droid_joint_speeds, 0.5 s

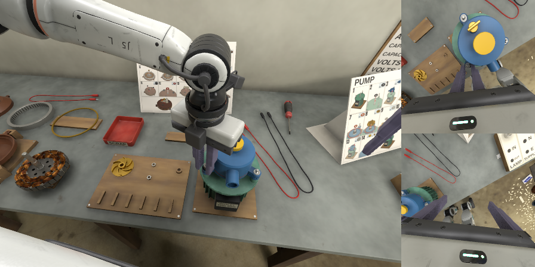R joints 107 62 -81 114 -72 108 -94, 380 -280 308, 0 0 -100, -50 -86 0, 128. L joints 113 25 -110 114 -75 74 65, 375 72 183, 0 0 -100, -30 -95 0, 18. Torso joints 373. Base. Head 15 48. Camera 146 21 560, 65 17 -74, 26 -97 0

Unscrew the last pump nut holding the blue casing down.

[0.00, 0.00, 0.00, 0.00, 0.00, 0.00, 0.00, 0.00, -0.14, 0.07, 0.13, -0.03, -0.10, 0.13, -2.12, 0.86, 0.002, 0.000, 0.000, 0.000, 0.00, 0.00]
